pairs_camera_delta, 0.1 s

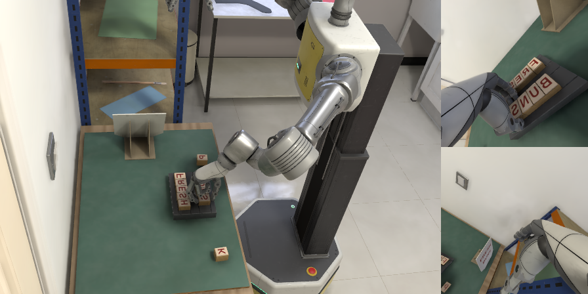R -90 -426 1449, -10 74 67, -99 0 -15, 104, tips 9 -10 133, 25 112 135, 7 113 135, -11 113 131. L -56 165 1567, -7 86 50, 98 -4 20, 37, tips 14 -22 134, 26 -76 135, 7 -76 136, -12 -47 60. Base. Camera 1223, 10 -74 -66

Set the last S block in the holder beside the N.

R: position x=+0 y=+0 z=+0 | L: position x=+1 y=-9 z=-7 grip=+13 thumb thumb_x=-1 thumb_y=+7 thumb_z=+0 index index_x=+0 index_y=-10 index_z=+0 middle middle_x=+0 middle_y=-9 middle_z=-1 ring ring_x=+0 ring_y=+2 ring_z=+5 | base forward=+0 left=+0 turn_left=+0.0
